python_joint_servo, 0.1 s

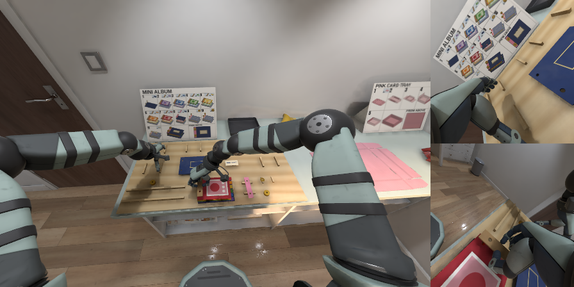R joints 117 9 42 95 4 -29 -76, 436 43 66, -15 -2 -99, -2 100 -2, 9, tips 15 23 91, 15 53 92, 6 37 53, -9 36 47. L joints 124 34 37 101 36 13 -27, 580 227 79, 1 1 -100, -100 -1 -1, 81, tips 13 26 93, 18 -105 94, 3 -106 95, -11 -106 92. Torso joints 680. Base. Camera 136 -4 616, 70 -4 -71, -6 -100 0
right.servo_j([2.040, 0.160, 0.731, 1.663, 0.075, -0.507, -1.327])
right.gripper.move(0.009)
right.move_thumb(0.015, 0.023, 0.091)
right.move_index(0.015, 0.053, 0.092)
right.move_middle(0.006, 0.037, 0.053)
right.move_ring(-0.009, 0.036, 0.047)
left.servo_j([2.158, 0.592, 0.648, 1.769, 0.635, 0.227, -0.470])
left.gripper.move(0.081)
left.move_thumb(0.013, 0.026, 0.093)
left.move_index(0.018, -0.105, 0.094)
left.move_middle(0.003, -0.106, 0.095)
left.move_ring(-0.011, -0.106, 0.092)
torso.move(0.680)
base.move(0.000, 0.000, 0.000)

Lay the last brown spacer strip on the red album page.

right.servo_j([2.025, 0.149, 0.734, 1.626, 0.077, -0.560, -1.315])
right.gripper.move(0.000)
right.move_thumb(0.015, 0.027, 0.089)
right.move_index(0.016, 0.048, 0.090)
right.move_ring(-0.009, 0.036, 0.048)
